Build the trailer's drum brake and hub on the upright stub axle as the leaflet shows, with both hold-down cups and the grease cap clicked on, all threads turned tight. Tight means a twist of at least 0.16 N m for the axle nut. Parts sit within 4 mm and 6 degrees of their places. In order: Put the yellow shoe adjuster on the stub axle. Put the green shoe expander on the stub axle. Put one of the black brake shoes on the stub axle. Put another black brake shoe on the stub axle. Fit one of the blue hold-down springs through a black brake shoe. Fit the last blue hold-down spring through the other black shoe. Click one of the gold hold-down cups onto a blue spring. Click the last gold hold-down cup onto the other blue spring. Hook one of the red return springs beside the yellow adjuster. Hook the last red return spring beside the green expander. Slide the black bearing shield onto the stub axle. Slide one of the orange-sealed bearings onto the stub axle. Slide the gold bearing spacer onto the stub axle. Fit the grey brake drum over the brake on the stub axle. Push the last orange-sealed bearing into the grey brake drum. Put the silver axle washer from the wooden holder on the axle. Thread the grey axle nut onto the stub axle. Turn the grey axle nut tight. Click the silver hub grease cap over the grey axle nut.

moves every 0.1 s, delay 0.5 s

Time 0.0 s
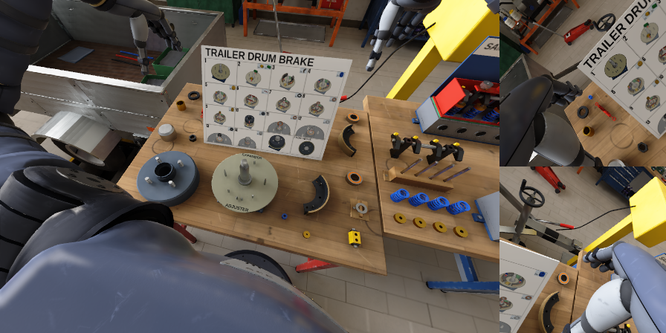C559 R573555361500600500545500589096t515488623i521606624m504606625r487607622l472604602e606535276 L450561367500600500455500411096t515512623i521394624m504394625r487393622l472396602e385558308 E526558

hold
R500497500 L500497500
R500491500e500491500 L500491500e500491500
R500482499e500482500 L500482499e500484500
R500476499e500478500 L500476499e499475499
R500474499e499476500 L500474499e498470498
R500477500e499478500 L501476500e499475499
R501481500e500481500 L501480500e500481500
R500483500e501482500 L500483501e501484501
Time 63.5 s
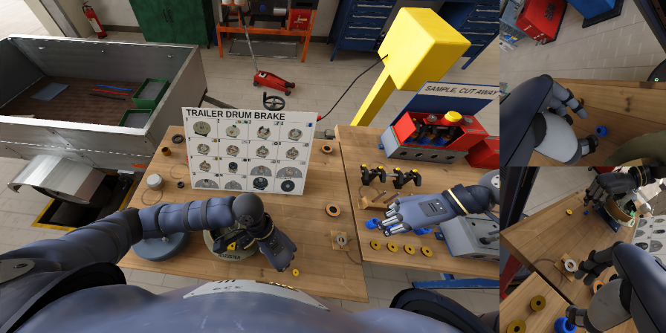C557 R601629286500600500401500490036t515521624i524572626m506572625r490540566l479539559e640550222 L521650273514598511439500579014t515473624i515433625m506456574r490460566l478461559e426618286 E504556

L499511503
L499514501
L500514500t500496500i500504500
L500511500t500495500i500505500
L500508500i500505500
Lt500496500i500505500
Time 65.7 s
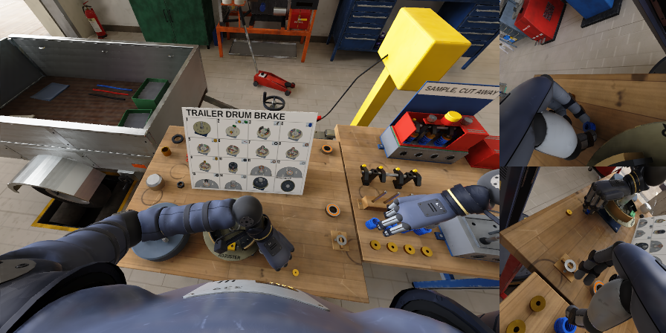C557 R601629286500600500401500490036t515521624i524572626m506572625r490540566l479539559e640550222 L521655273514598510440500580003t515467624i516442626m506456569r490460561l479461555e425619284 E504556

L475478528500528500500t501494498i501507498
L474489526500525500500t501492498i501508498m500500499r500500499
L481499518500519501500i501508498l500499499
L489505509500513501500m500500498r499499498
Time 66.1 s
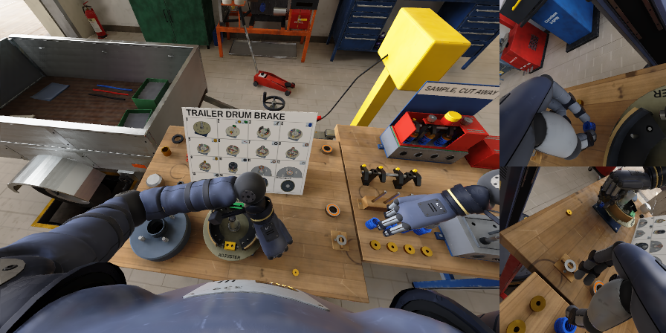C557 R601629286500600500401500490036t515521624i524572626m506572625r490540566l479539559e640550223 L517641280516598507465499594003t515467624i516441626m506456567r490459559l479460554e427612295 E504556

L496505503500507500500t500493498e501496504
Lt500495499i501506498m500501500
R500500500 Lm500500501r500500501l500501501
Lm500500502
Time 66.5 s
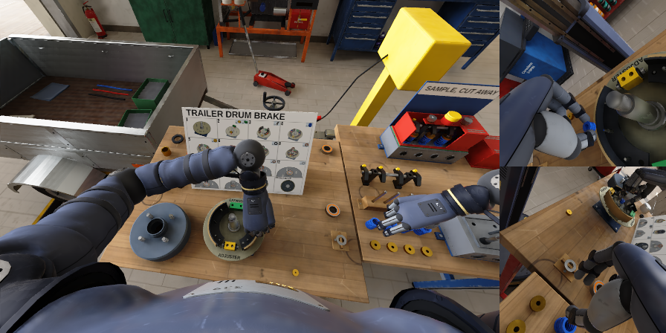C557 R601629286500600500401500490036t515521624i524572626m506572625r490540566l479539559e640550222 L506633291518598499504500600003t516467624i516441626m506456567r490459560l479460554e428602305 E504556

L500501500r500501502
L500504500
L500507500
L499508500
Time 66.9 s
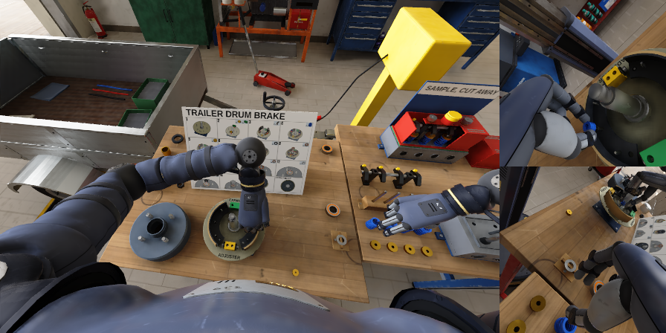C557 R601629286500600500401500490036t515521624i524572626m506572625r490540566l479539559e640550222 L505634292518598498513500599003t515467624i516441626m506456566r490458558l478459553e428600307 E504556

L499509500
L500510500
L500510499
L500507499
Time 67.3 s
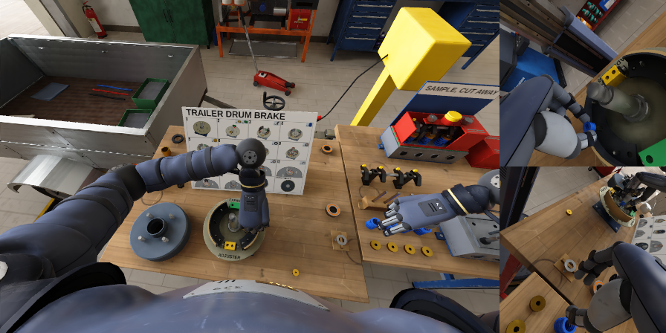C557 R601629286500600500401500490036t515521624i524572626m506572625r490540566l479539559e640550222 L505635292518598498513500599003t515467625i516442626m506456567r490459560l478460554e428600307 E504556

hold
hold
Lt500495499i500504499l501500501
Lt500498500i500501500l501500500
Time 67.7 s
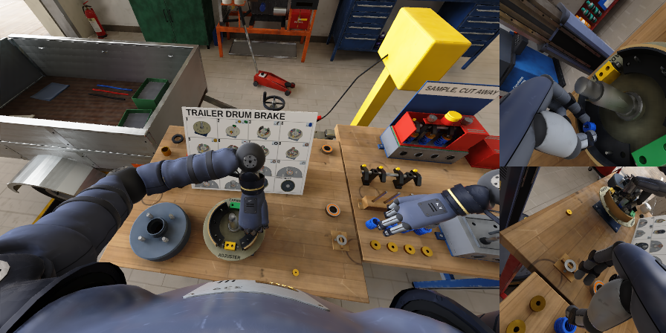C557 R601629286500600500401500490036t515521624i524572626m506572625r490540566l479539559e641550222 L505640292518598498513500599003t515467625i516442626m506456567r490459560l478460554e427601306 E504556

L500500501t500501500i500499500l500500499
Lt500502500i500498500l500500499
L500500500t500504500i500497500
Lt500504500i499496500
Li499496500
Lt500501500i499496500
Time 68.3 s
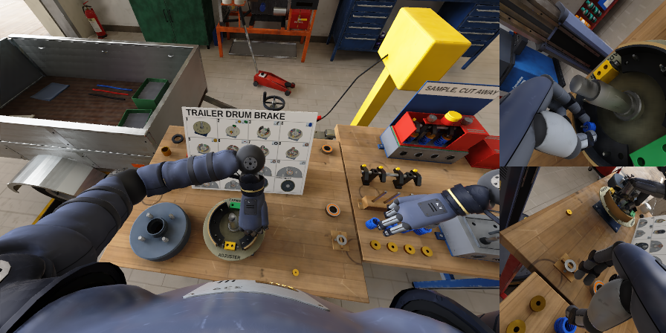C557 R601629286500600500401500490036t515521624i524572626m506572625r490540566l479539559e640550223 L505641292518598498513500599004t515467625i516441626m506456567r490459560l478460555e427602305 E504556

Li500498500
Lt500499500m500500502r500500502l500500502
Lm500501504r500501503l501502503
hold
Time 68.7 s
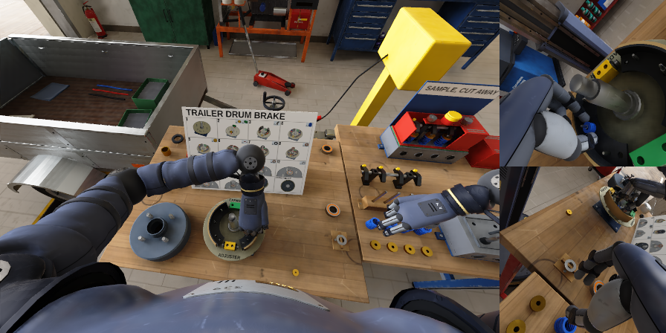C557 R601629286500600500401500490036t515521624i524572626m506572625r490540566l479539559e640550222 L505641292518598498513500599009t515471625i516439626m506456567r490459560l478460554e427602305 E504556

L500499500m500500502r500500502l500500502
L500495500m500500501r500500501l500499501
L499489500t500499499m500500502r500500502
L498479501500496501500l501500502
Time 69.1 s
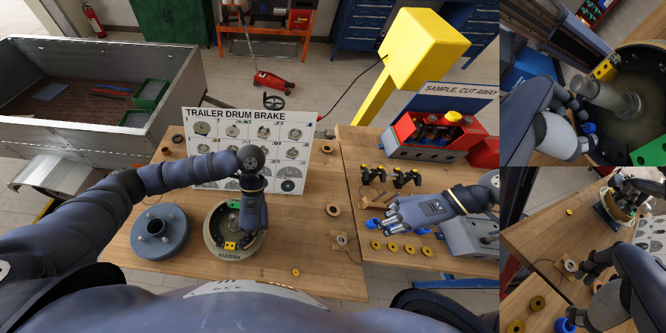C557 R601629286500600500401500490036t515521624i524572626m506572625r490540566l479539559e640550222 L505641292518598498513500599011t515472625i515436626m506456568r490459561l478460555e427602305 E504556

L496470504500491502500m500500502
L488467514500483502500i500501499r500500501
L478468524500475503500m500500501l500500501
L471472531499472503500
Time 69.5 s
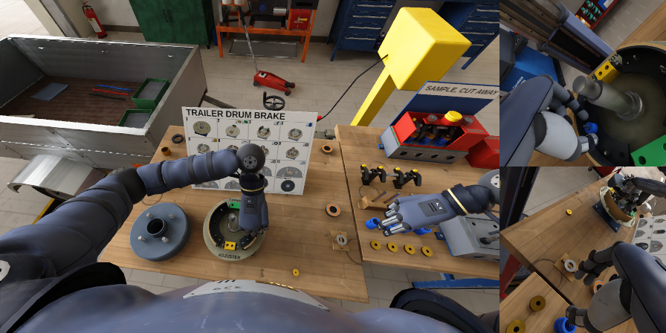C557 R601629286500600500401500490036t515521624i524572626m506572625r490540566l479539559e640550222 L505639292518598498513500599010t515471625i515435626m507456571r490460564l478461557e427602305 E504556

L468476534499472503500
L468479535499472503500
L468480536499472503500
L467481536498472503500
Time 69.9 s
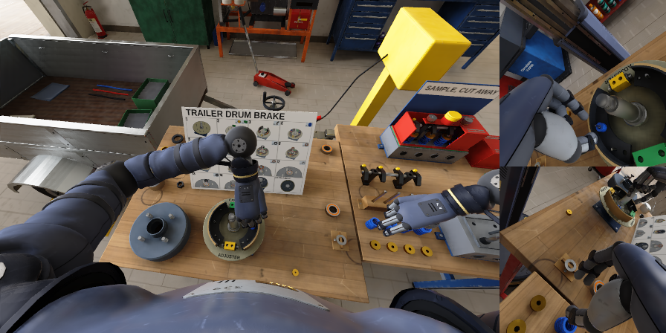C557 R601629286499600500401499490036t515521624i524572626m506572625r490540566l479539559e640550223 L501626296515599501493500600009t515470624i515436625m507457573r490460566l479461559e423597307 E504556

L466482535498471503500
L465483534498472502500
L464483534498473502500
L466484531497473502500
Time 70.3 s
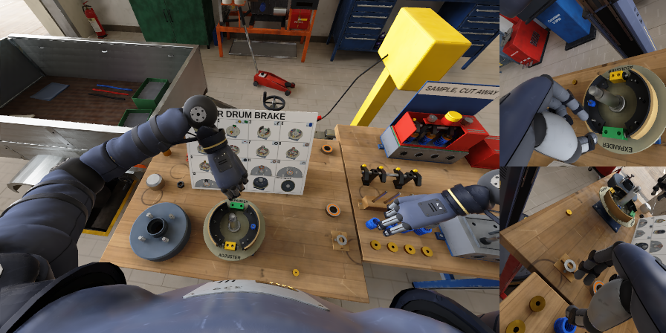C557 R601629286500600500401500490036t515521624i524572626m506572625r490540566l479539559e641550222 L487616312509599505452500588009t515470624i515437625m507457574r490460566l478461559e407590304 E504556

L470486527497474502500e481484488
L480491518498480501500
L491496509499487501500
L497499502500493501500
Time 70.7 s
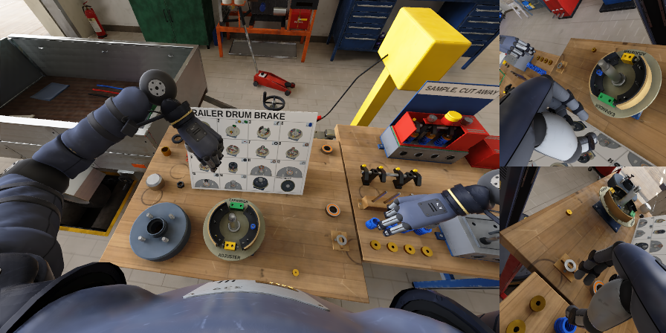C557 R601629286500600500401499490036t515521624i524572626m506572625r490540566l479539559e641550222 L472608327503600504420500559009t515470624i515436625m507457574r490460566l478461559e395583298 E504556

L499500500500498500500
hold
hold
hold
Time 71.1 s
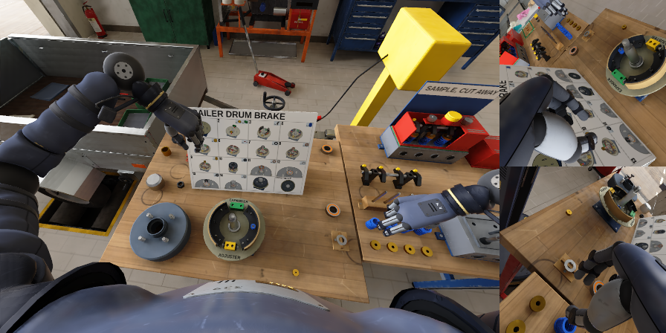C557 R602629286500600500401500490036t515521624i524572626m506572625r490540566l479539559e641550222 L461603337501600500404500529009t515470624i515437625m507457574r490460566l478461559e387577294 E504556

B499500495
B498500485
B496500473
L502499499 B495500463
R501500498501501500500 B493500454
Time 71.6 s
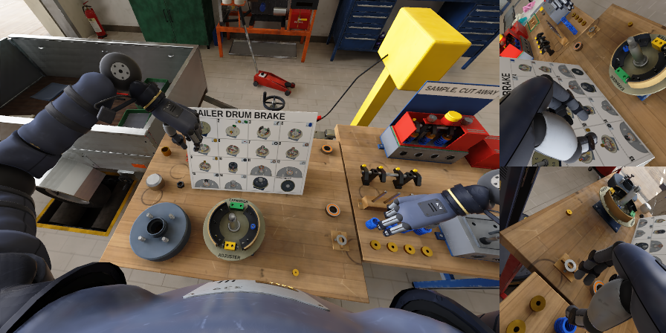C557 R601629286500600500401500490036t515521624i524572626m506572625r490540566l479539559e641550222 L460603338500600500403500525009t515470624i515437625m507457574r490460566l478461559e386577293 E504556

B491500446
L501500500 B490501439
B490501432
R501500499 B489501427
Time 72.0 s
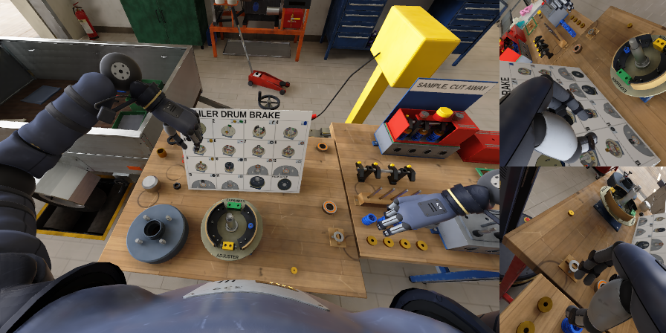C557 R602629286500600500401500490036t515521624i524572626m506572625r490540566l479539559e641550222 L460603337500600500403500525009t515470624i515437625m507457574r490460566l478461559e386577292 E504556

B488501425
B488501423
B488501422
B488501422
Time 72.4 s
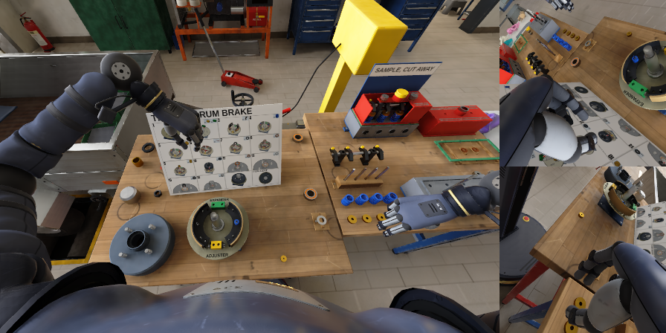C557 R601629286500600500400500491036t515521624i524572626m506572625r490540566l479539559e640550222 L461603338500600500403500525009t515470624i515437625m507457574r490460566l478461559e386577293 E504556

B488501424
B488501428
B490501434
B491501441
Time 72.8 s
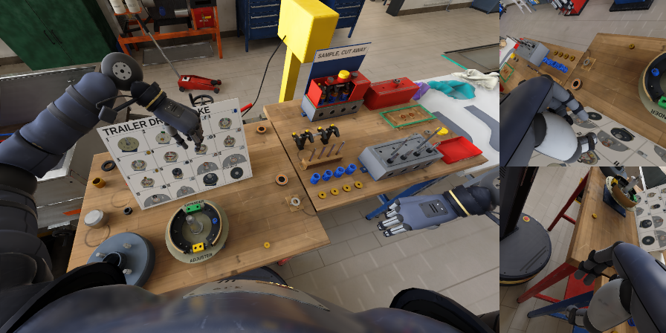C557 R602629286500600500400500491036t515521624i524572626m506572625r490540566l479539559e640550221 L461603338500600500403500525009t515470624i515437625m507457574r490460566l478461559e386577293 E504556

B492501448
B493500457
B494500466
R499500501 L499500500 B496500476
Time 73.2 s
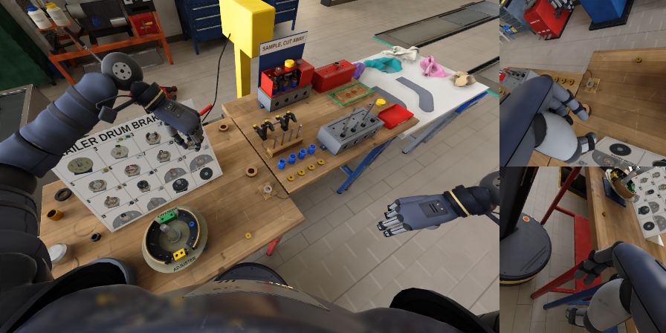C557 R602629286500600501400500491036t515521624i524572626m506572625r490540566l479539559e640550222 L461603338500600500403500525009t515470624i515437625m507457574r490460566l478461559e386577293 E504556

L498500500 B498500486
R499500502 L498500500 B499500497
B497500511
R499499500 B494500528
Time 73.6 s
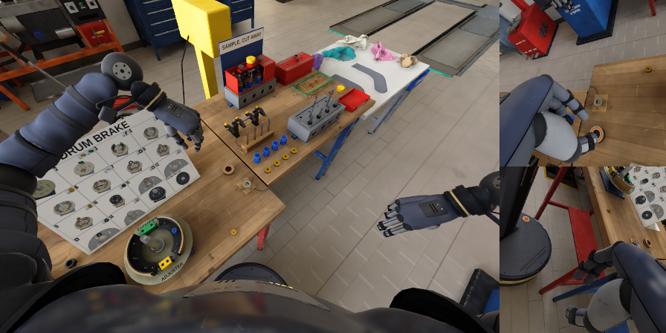C557 R602629286500600501400500491036t515521624i524572626m506572625r490540566l479539559e640550222 L461603338500600500403500525009t515470624i515436625m507457574r490460566l478461559e386577293 E504556

R498499499 L498500499 B490500544
R498499499500499499500 B486499556
L498499498 B484499565
R499499500 B483499569
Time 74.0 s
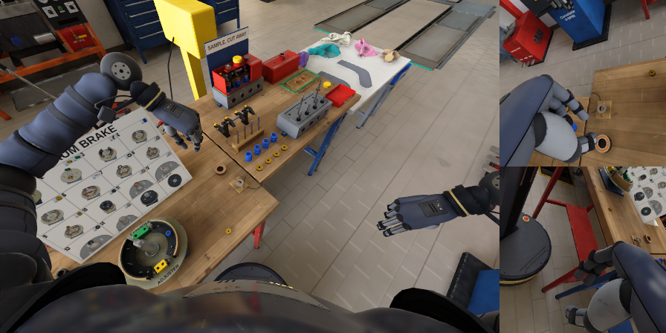C556 R601629286500600501400500491036t515521624i524572626m506572625r490540566l479539559e640550222 L460603338500600500403500525009t515470624i515436625m507457574r490460566l478461559e386577293 E504556

L500500499 B483499569
B484499566
B486499559
B488499549
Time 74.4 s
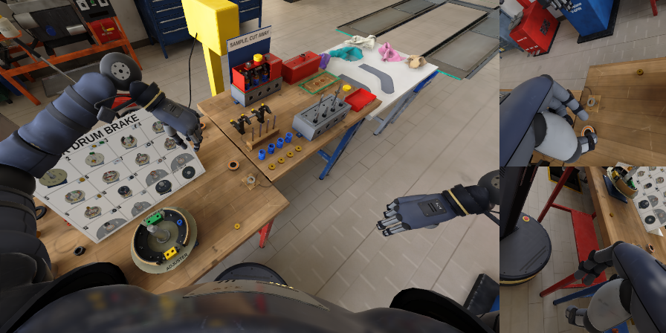C557 R601629286500600500400500490036t515521624i524572626m506572625r490540566l479539559e640550222 L460603337500600500403500525009t515470624i515436625m507457574r490460566l478461559e385577292 E504556

L501500501 B491500535
B495500519
R502501499 L502500501
hold
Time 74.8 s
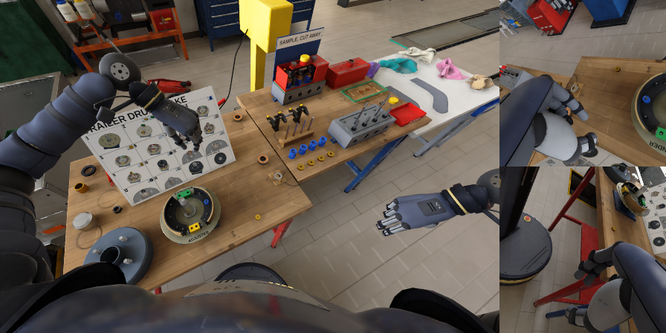C557 R601629287500600500401500490036t515521624i524572626m506572625r490540566l479539559e641550223 L460603337500600500403500525009t515470624i515436625m507457574r490460566l478461559e386577292 E504556

L502500501
hold
hold
hold
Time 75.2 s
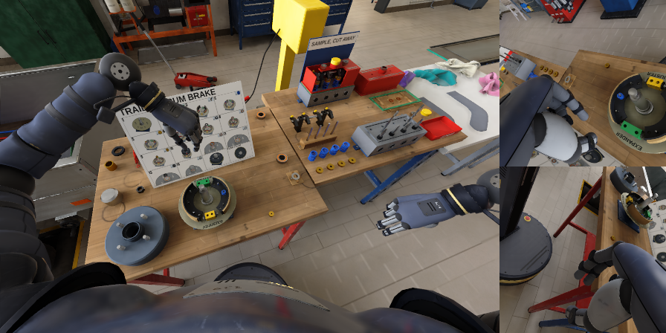C556 R601629287501600500401501490036t515521624i524572626m506572625r490540566l479539559e641550223 L460603338501600500403500525009t515470624i515436625m507457574r490460566l478461559e386577293 E504556

hold
hold
L494498500501496500500t500503500i500497500
L485498499502491500500
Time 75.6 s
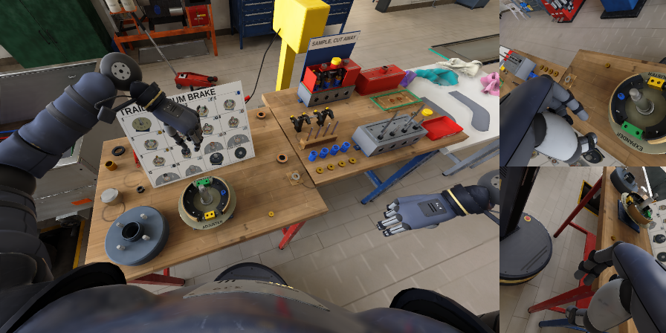C557 R601629286500600500401500490036t515521624i524572626m506572625r490540566l479539559e640550222 L460603337500600500403500525009t515470624i515436625m507457574r490460566l478461559e386577293 E504556

L470501498503488499500
L458504498504487499500
L452508499503487500500
L450511500503488500500
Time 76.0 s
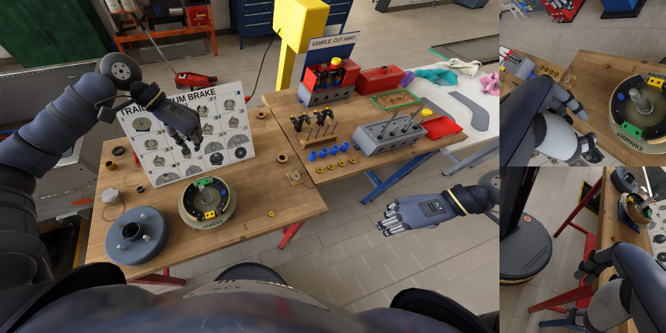C557 R601629286500600500401500490036t515521624i524572626m506572625r490540566l479539559e640550222 L460603337500600500403500525009t515470624i515436625m507457574r490460566l478461559e386577293 E504556

L450512502503489500500
L450512503503489500500
L451513504503489500500
L451514506503489501500
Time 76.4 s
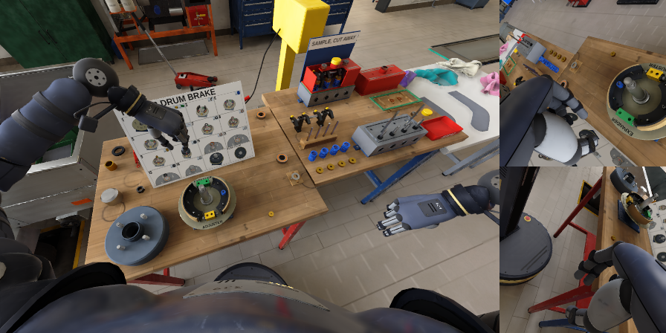C557 R601629286500600500401500490036t515521624i524572626m506572625r490540566l479539559e640550222 L448603337501600505400500509013t515473624i516434625m507457574r490460566l478461559e377573281 E504556

L451515508503488501500
L452516511503487501500
L454517514503486501500
L456518518503486502500
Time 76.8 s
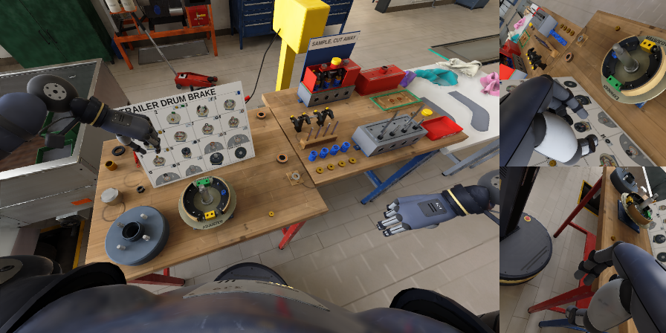C557 R601629286500600500401500490036t515521624i524572626m506572625r490540566l479539559e640550222 L426608338500600509400501491013t515473624i516434625m507457574r490460566l478461559e368563265 E504556

L459519523504486502500
L463520527504485502500
L468522532503484503500
L473522536504483503500e508525520
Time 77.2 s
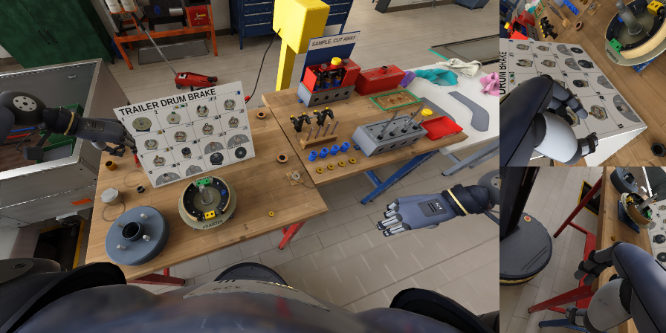C557 R602629286500600500401500490036t515521624i524572626m506572625r490540566l479539559e641550222 L405615342497599513404501473013t515473624i516434625m507457574r490460566l478461559e365555257 E504556

L480523540504484503500e511525525
L485523543504484503500
L490524545503484504500
L493525545503483504500
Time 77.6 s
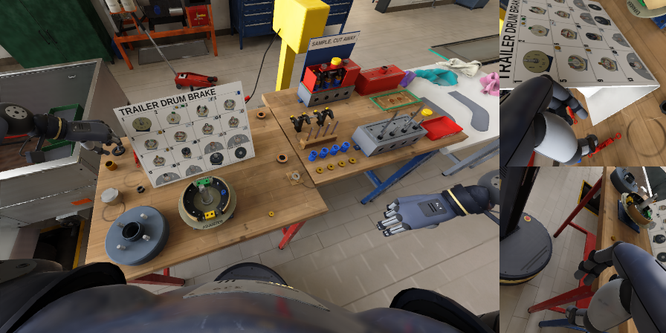C557 R602629286500600500401500490036t515521624i524572626m506572625r490540566l479539559e641550222 L386623352491598517412501452013t515473624i516434625m507457574r490460566l478461559e366559259 E504556

L497527543503483504500
L500526538503484504500
L502523526503486504500
L502517515503490503500
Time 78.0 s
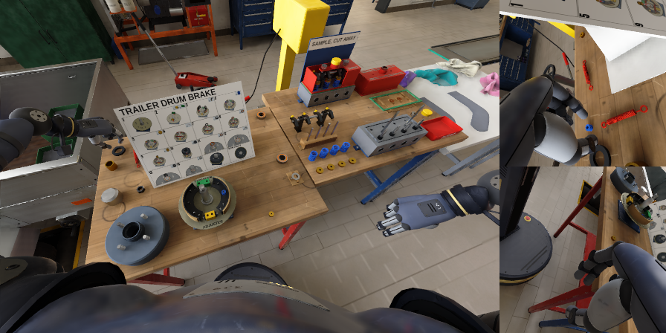C557 R602629286500600500401500490036t515521624i524572626m506572625r490540566l479539559e641550222 L376633369484597519426500432013t515473624i516434625m507457574r490460566l478461559e371571269 E504556

L501509506502495502500
L501502502501498501500
hold
hold
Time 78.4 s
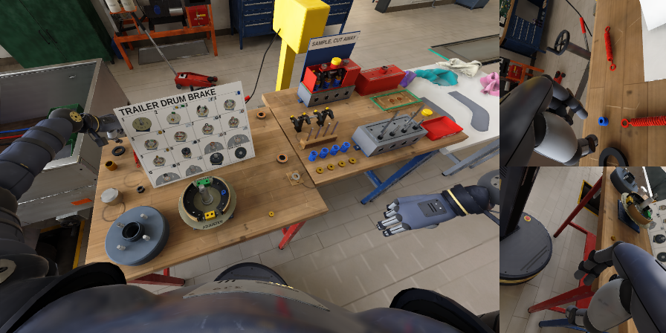C557 R602629286500600500401500490036t515521624i524572626m506572625r490540566l479539559e641550222 L373645387474595516445499416013t515473624i516434625m507457574r490460566l478461559e382581284 E504556

L501505500
L500510499
L500513499
L500513500t500497500i500502500
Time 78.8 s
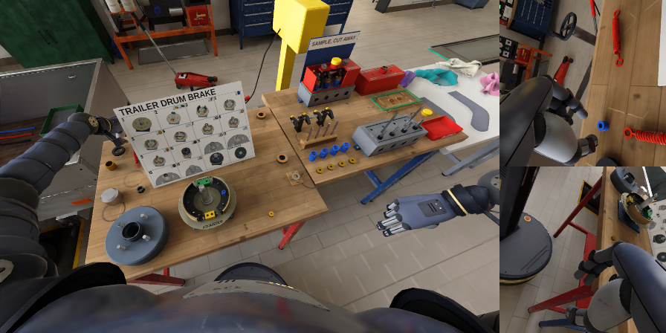C557 R602629286500600500401500490036t515521624i524572626m506572625r490540566l479539559e641550222 L373650391470594516454500411013t515473624i516434625m507457574r490460566l478461559e385583287 E504556

L501512500t500496500i500503500
L500508500
L500504500t500497500i500503500
Lt500497500i500503500
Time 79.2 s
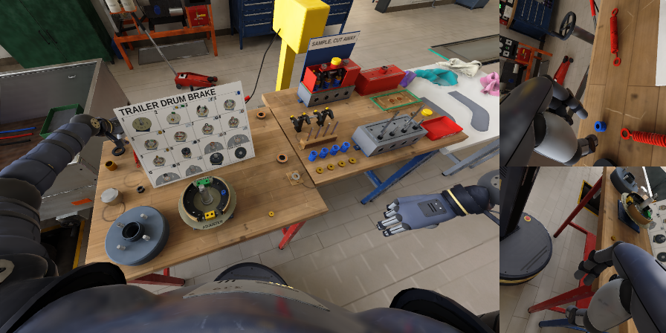C557 R601629286500600500401500490036t515521624i524572626m506572625r490540566l479539559e640550222 L373652391470594516454500411013t515473624i516434625m507457574r490460566l478461559e385584287 E504556

Li500503500
Lt500497500i500504500
Lt500497500i500504500
Lt500497500i500504500
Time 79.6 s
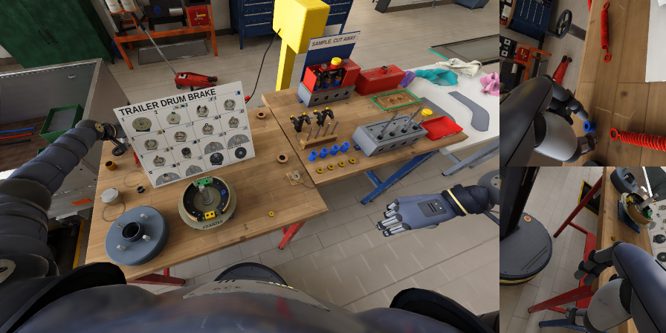C557 R602629286500600500401500490036t515521624i524572626m506572625r490540566l479539559e641550222 L373657390470594516454500411008t515470624i516436625m507457574r490460566l478461559e388586289 E504556

Lt500499500i500502500
Lt500495499i501506498m500500498r500500498l501500499
Lt500494498i501507497m500500497r500500497l501500497
L499496500t501492498i502509498m500500497
L499491499499499500500i501507498m500500497r500500497
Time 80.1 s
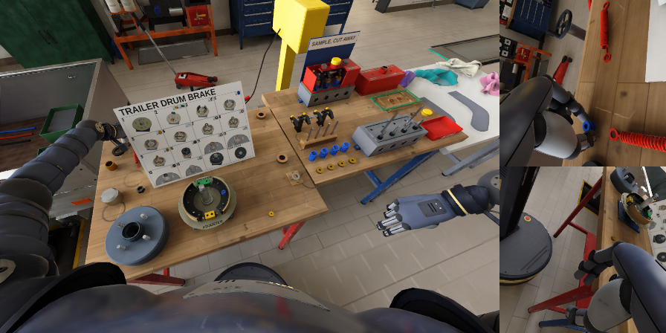C557 R601629286500600500401500490036t515521624i524572626m506572625r490540566l479539559e640550222 L373657391470594516454500411004t515467624i515439626m507457574r490460566l478461559e388587289 E504556

L494486493500496500500t501494499i501505499m500500497r500500497l500500498
L488484484500493499500t501495499i500504499m500500497
L481483471500491499500r500499498l500499498e472479471
L479482461500489498500
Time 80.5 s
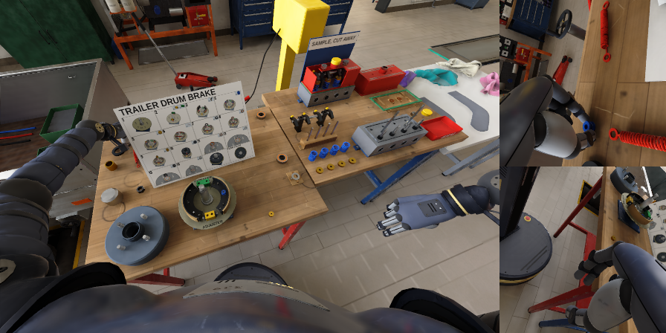C557 R601629286500600500401500490036t515521624i524572626m506572625r490540566l479539559e640550222 L373657390470594516454500411003t515466624i516441625m507456572r490460564l479461558e388587289 E504556

L482481455500488498500
L490481453500489498500
L504481454500489499500i501506498
L518482456500488499500t501494498
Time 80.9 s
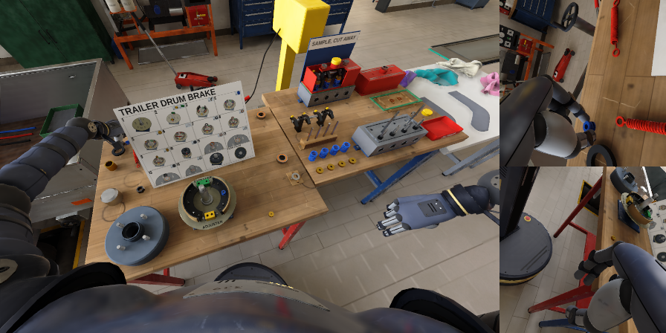C557 R601629286500600500401500490036t515521624i524572626m506572625r490540566l479539559e640550222 L369651385469594513461500408003t515466625i516440626m507456568r490460561l479461555e382583284 E504556

L531484461499488500500t501492498i501508498m500500499r500499499
L539486466499489500500t501491498i501508498m500499498r500499498l500499499
L543488471500490500500l500499498
L545490474500491501500m500499498r500499498
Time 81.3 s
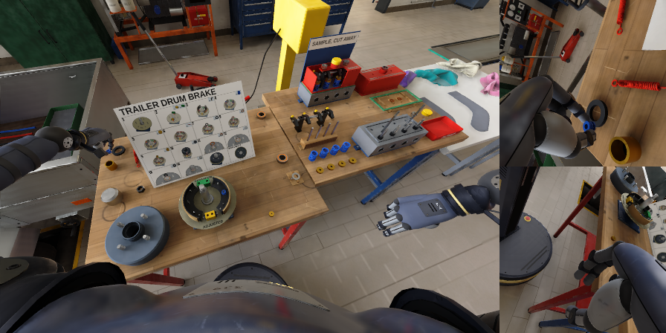C557 R602629286500600500401500490036t515521624i524572626m506572625r490540566l479539559e641550222 L363643366469595508477501403003t515466625i516440626m507456568r490459560l479460554e370570267 E504556

L547492476499492501500
L548493477499492500500
L549495478499493500500
L549497479499494500500
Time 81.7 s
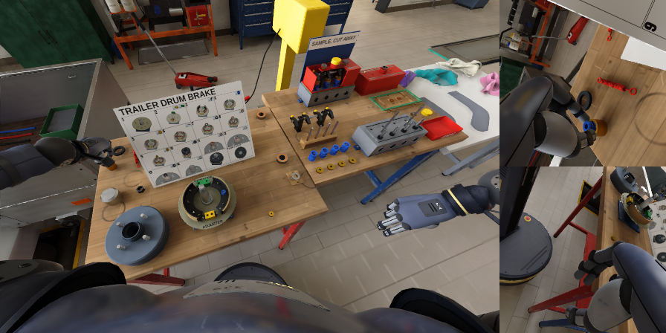C556 R601629286500600500401500490036t515521624i524572626m506572625r490540566l479539559e640550222 L377636349468595503493501400002t515466625i516441626m507456567r490458559l478459554e365556256 E504556

L549498479499494500500
L549499478499494501500
L549500478499495501500e518543525
L549501478499495500500
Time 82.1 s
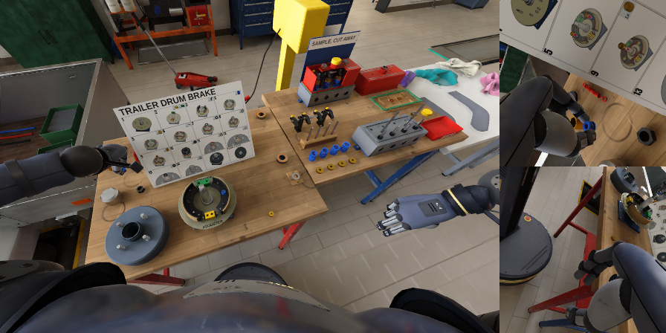C557 R601629286500600500401500490036t515521624i524572626m506572625r490540566l479539559e640550222 L397632338466594499506501400003t515466625i516441626m507455565r490458558l478459552e365556256 E504556

L549502479500495500500
L546503479500495501500
L532502485499496501500
L519502492499498500500e516513516
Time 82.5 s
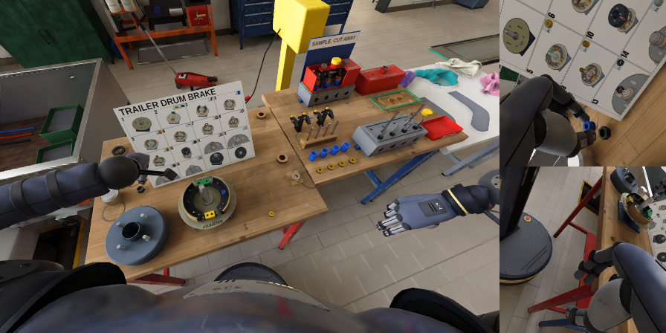C557 R602629286500600500401500490036t515521624i524572626m506572625r490540566l479539559e641550222 L419631328466594495514500401003t515466625i516441626m507455565r490458558l478459552e369570263 E504556

L515502495499499499500t500493498i501507498e507486528
L511502495t500495498i501505498m500501500r500500501l500500501e503465539
L509502495499498500500m500501501r500501502e505463540
L509502495499497500500m500501502l501501502e510470535
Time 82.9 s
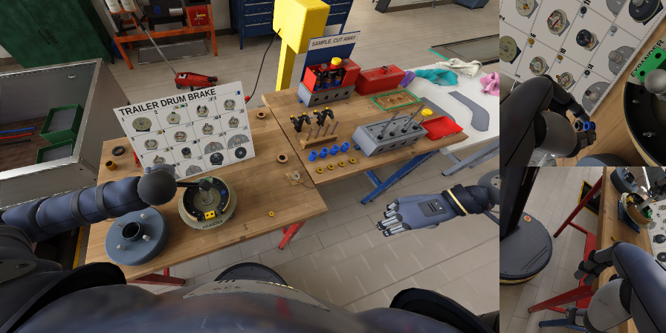C557 R601629286500600500401500490036t515521624i524572626m506572625r490540566l479539559e640550222 L439632318467594493521501402003t515466625i516441626m507455565r490458558l478459552e381591274 E504556

L511501495t501494498i501506498e514476530
L512501494500498500500i501506499e518479529
L514502493500496500500t501495499i501505499e525478533
L513503494500495500500e526479531
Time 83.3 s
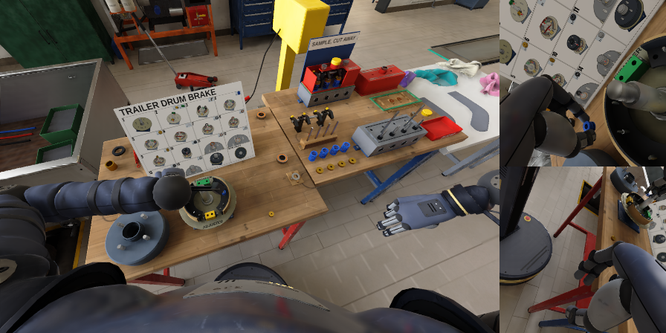C557 R602629286500600500401500490036t515521624i524572626m506572625r490540566l479539559e641550222 L446633316467594492523500403003t515466625i516441626m507455565r490458558l478459553e387588286 E504556

L508502497e516489517
Lr500500501
L499500499499500500500
hold
